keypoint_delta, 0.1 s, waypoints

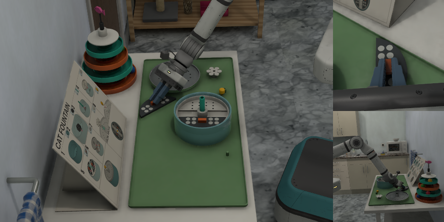R -103 1210 1529, -62 62 -49, -62 0 79, 10. Camera 1241, -3 64 77, 100 5 0

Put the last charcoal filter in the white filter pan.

R501500501493500507505500491
